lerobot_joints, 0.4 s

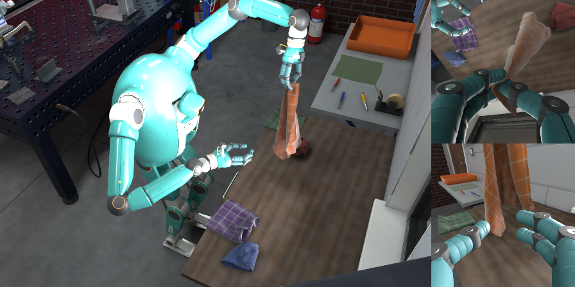R joints 21 56 -33 130 35 -15 109, 429 -73 1005, 61 79 -10, 79 -61 1, 30, tips 0 -24 146, 12 23 147, -12 23 147. L joints 139 39 -124 53 -22 85 89, 539 75 1252, 4 -28 -96, 48 85 -22, 0, tips 0 2 142, 12 -4 144, -12 -7 146. Torso joints 486. Base. Camera 800 -1060 2078, -33 63 -70, 91 42 -4
{"right_j1.pos": 21.4, "right_j2.pos": 56.3, "right_j3.pos": -33.3, "right_j4.pos": 129.8, "right_j5.pos": 35.1, "right_j6.pos": -15.1, "right_j7.pos": 109.0, "right_grip.pos": 24, "right_thumb_x.pos": 0.0, "right_thumb_y.pos": -24.3, "right_thumb_z.pos": 145.7, "right_index_x.pos": 11.5, "right_index_y.pos": 23.1, "right_index_z.pos": 146.9, "right_middle_x.pos": -11.5, "right_middle_y.pos": 23.1, "right_middle_z.pos": 146.6, "left_j1.pos": 139.4, "left_j2.pos": 39.2, "left_j3.pos": -124.5, "left_j4.pos": 52.6, "left_j5.pos": -21.6, "left_j6.pos": 85.2, "left_j7.pos": 89.0, "left_grip.pos": 0, "left_thumb_x.pos": 0.0, "left_thumb_y.pos": 1.9, "left_thumb_z.pos": 142.0, "left_index_x.pos": 11.5, "left_index_y.pos": -4.1, "left_index_z.pos": 144.1, "left_middle_x.pos": -11.5, "left_middle_y.pos": -6.6, "left_middle_z.pos": 146.0, "t1.pos": 486.1, "forward.pos": 0.0, "left.pos": 0.0, "turn_left.pos": 0.0}

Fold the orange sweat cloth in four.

{"right_j1.pos": 21.4, "right_j2.pos": 56.3, "right_j3.pos": -33.4, "right_j4.pos": 129.8, "right_j5.pos": 35.1, "right_j6.pos": -15.1, "right_j7.pos": 109.0, "right_grip.pos": 24, "right_thumb_x.pos": 0.0, "right_thumb_y.pos": -24.4, "right_thumb_z.pos": 145.7, "right_index_x.pos": 11.5, "right_index_y.pos": 22.3, "right_index_z.pos": 146.8, "right_middle_x.pos": -11.5, "right_middle_y.pos": 23.3, "right_middle_z.pos": 146.5, "left_j1.pos": 139.3, "left_j2.pos": 39.1, "left_j3.pos": -124.5, "left_j4.pos": 52.5, "left_j5.pos": -21.6, "left_j6.pos": 85.3, "left_j7.pos": 88.9, "left_grip.pos": 0, "left_thumb_x.pos": 0.0, "left_thumb_y.pos": -13.6, "left_thumb_z.pos": 132.3, "left_index_x.pos": 11.5, "left_index_y.pos": 8.1, "left_index_z.pos": 138.4, "left_middle_x.pos": -11.5, "left_middle_y.pos": 9.7, "left_middle_z.pos": 137.6, "t1.pos": 486.0, "forward.pos": 0.0, "left.pos": 0.0, "turn_left.pos": 0.0}
